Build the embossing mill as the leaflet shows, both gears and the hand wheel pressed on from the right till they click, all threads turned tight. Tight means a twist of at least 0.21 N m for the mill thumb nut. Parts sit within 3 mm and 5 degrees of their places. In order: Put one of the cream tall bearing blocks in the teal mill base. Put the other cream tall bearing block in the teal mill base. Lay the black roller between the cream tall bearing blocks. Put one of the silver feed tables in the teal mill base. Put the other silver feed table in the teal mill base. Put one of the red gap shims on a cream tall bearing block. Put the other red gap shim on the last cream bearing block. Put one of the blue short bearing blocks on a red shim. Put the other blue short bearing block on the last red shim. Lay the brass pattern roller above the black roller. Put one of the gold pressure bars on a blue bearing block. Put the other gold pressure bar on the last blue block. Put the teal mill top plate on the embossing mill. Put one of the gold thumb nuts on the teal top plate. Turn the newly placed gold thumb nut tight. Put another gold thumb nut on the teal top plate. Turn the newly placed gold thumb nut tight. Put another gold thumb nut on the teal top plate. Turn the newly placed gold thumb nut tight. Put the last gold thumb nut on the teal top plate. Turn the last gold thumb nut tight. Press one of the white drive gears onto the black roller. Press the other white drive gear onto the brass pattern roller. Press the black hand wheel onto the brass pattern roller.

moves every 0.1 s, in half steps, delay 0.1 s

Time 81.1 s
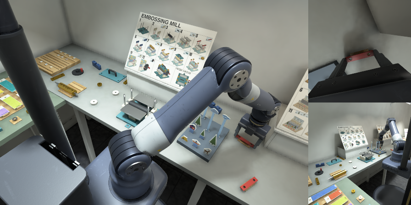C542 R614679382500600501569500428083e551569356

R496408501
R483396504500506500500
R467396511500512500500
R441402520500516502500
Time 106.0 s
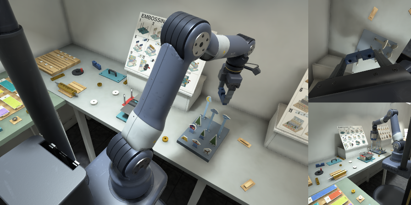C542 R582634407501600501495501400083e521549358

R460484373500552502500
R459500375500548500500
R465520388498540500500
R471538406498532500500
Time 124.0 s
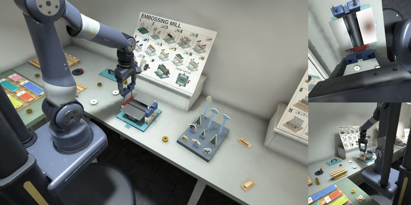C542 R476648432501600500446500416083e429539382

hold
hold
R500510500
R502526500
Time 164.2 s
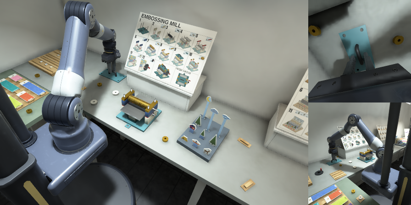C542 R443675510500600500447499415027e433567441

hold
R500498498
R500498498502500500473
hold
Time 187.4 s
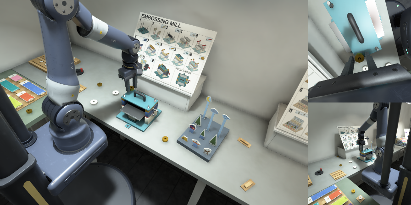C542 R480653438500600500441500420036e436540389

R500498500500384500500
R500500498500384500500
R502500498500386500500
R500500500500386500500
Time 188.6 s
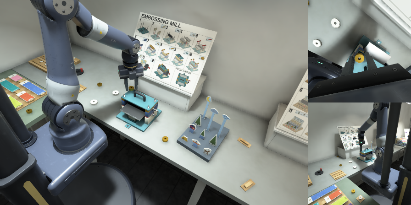C542 R480653438500600501591499540036e436540389

R500498500500386498500
R498500500500384500500
R500500500500384500500
R500500498500386498500
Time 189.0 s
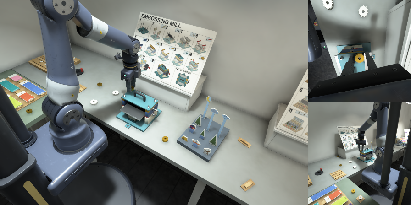C542 R480653438500600501527499596036e436540389

R500500498500390498500
R500498500500408500500
R500498500500432500500
R500500498500462500500
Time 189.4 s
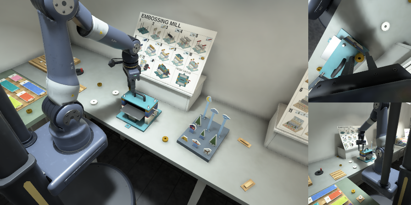C542 R480653438500600501454499589036e436540389

R500500498500488500500
hold
hold
R500500500500500500479
hold
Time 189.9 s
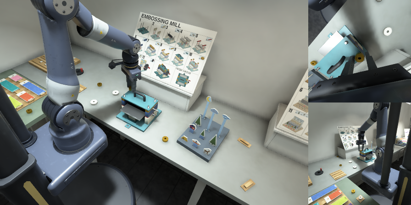C542 R480653438500600500445499583036e436540389

hold
hold
hold
hold
R500500500500514500500
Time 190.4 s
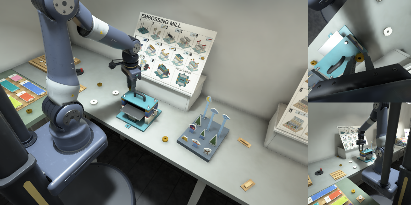C542 R480653438500600500445500583027e436540389

R500500500500540500500
R500500500500570500500
R500500500500596500500
R500500500500612500500
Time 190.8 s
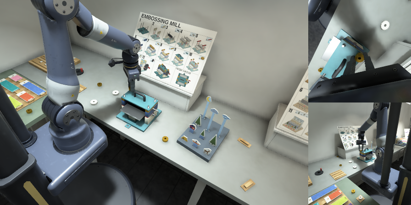C542 R480653438500600500471500596027e436540389

R500500500500614500500
R500500500500616500500
R500500500502618500500
R500500500502616500500
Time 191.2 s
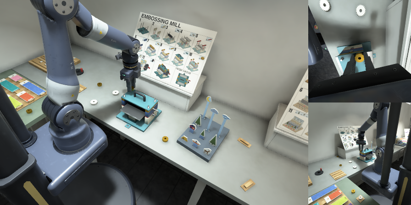C542 R480653438501600500554499584027e436540389

R500500500500616502500
R500500500500616500500
R500500500500614500500
R500500500502618500500
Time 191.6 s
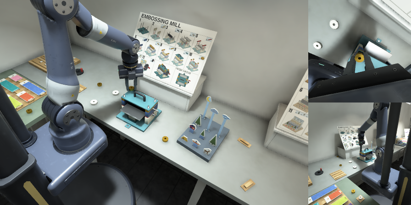C542 R480653438501600500599499513027e435540389

R502500500502616500500
R502500500500616502500
R502500500500616500500
R502500500502618500500
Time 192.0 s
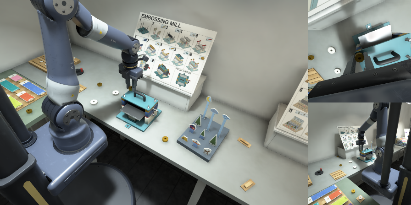C542 R480653438501600499573499432027e436540389

R502500500502616500500
R502500500500616500500
R500500500500616500500
R500500500500616500500
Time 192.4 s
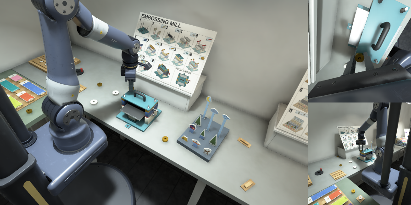C542 R480653438500600499494499400027e436541390

R500500500500616500500
R500500498500616500500
R500500498500618500500
R500500498500616500500
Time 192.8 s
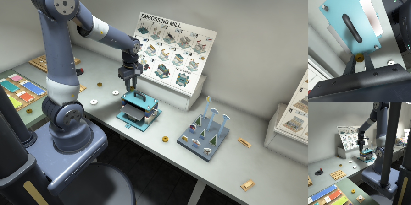C542 R480653438500600499419499442027e436541390

R500500500500616500500
R500500500500604500500
R500500500500582500500
R500500500500554500500
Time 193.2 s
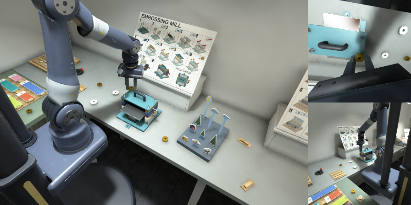C542 R480653438500600500402500522027e436541390

R500500500502522500500
hold
R500500500500500500500
hold
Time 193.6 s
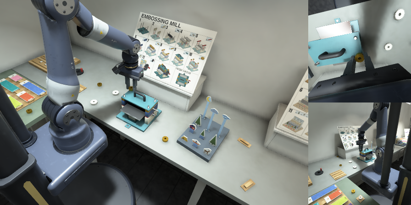C542 R480653438500600500411500545027e436541389

hold
R500500500500500500510
R500498498500498500508
R500498498500496500500
R500500498500490500500
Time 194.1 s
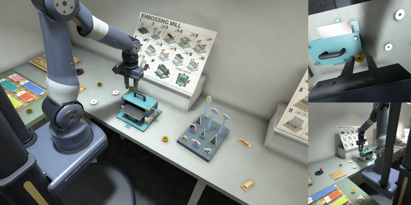C542 R480653438500600500410500544035e436541389

R500500500500470500500
R500500500500444500500
R500500500500416500500
R500500498500396500500
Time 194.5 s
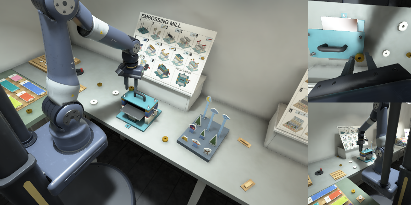C542 R480653438500600500401500514035e436541390

R500498498500388500500
R500498498500386500500
R500500500500386500500
R500500500500386500500
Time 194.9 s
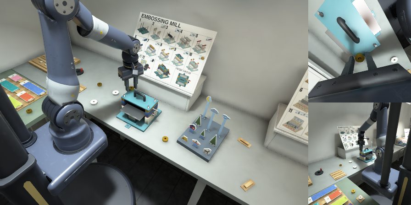C542 R480653438500600499424500435035e436541390

R500500498500386500500
R500500498500386500500
R500500500500386500500
R500498500500384500500
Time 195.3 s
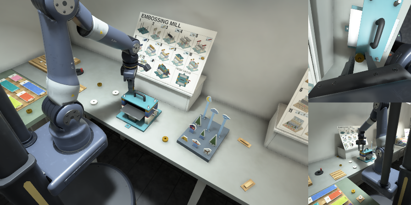C542 R480653438500600500502500400035e436541389

R500498498500386500500
R500500498500386500500
R500500500500386500500
R500500500500386500500
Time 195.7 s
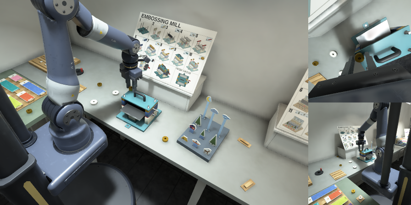C542 R480653438501600500578500437035e436540389

R500500500500386498500
R500500498500384498500
R500498498500384500500
R500498500500386500500
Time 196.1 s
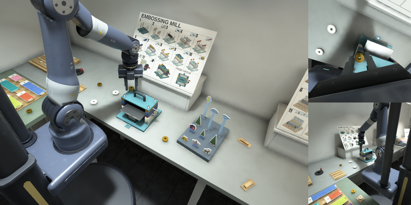C542 R480653438501600501598499519035e436540389

R500500500500386500500
R500500500500384500500
R500500498500384498500
R500500498500386498500
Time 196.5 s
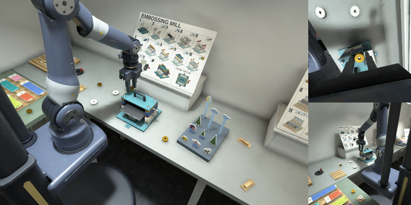C542 R480653438500600501548499588035e436540389

R500498498500384500500
R500498500500388500500
R500500500500406500500
R500500500500432500500
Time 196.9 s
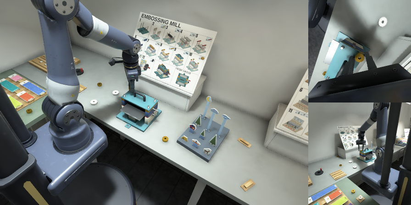C542 R480653438500600501467499594035e436540389

R500500498500464500500
R500500498500488500500
hold
hold
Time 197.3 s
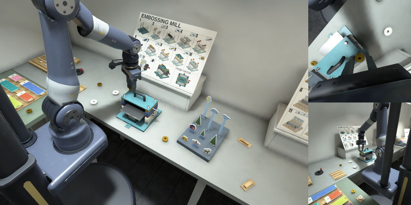C542 R480653438499600500445499584035e436541390

hold
hold
R498500500
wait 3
R500500498500500500480
hold
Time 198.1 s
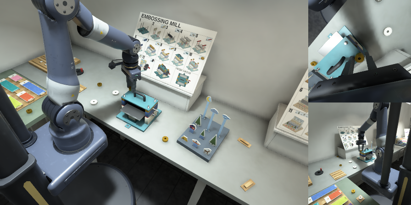C542 R480653438499600500445499584034e436541390

hold
hold
R500498500500514500500
R500498500500540500500
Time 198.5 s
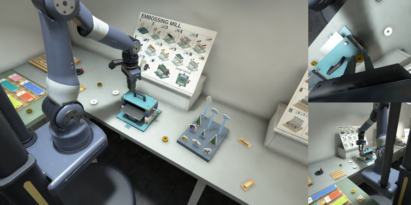C542 R480653438499600500447500585025e436541390

R500498500502570500500
R500498500500594500500
R500500500500610500500
R500500500500614500500
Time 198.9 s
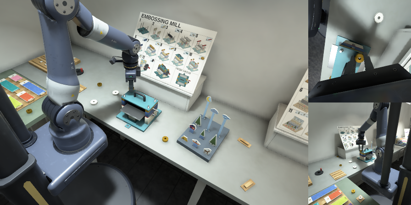C542 R480653438500600500502500600025e436541389

R500500500500616500500
R500500500500616500500
R500500498500616500500
R500500498500616500500
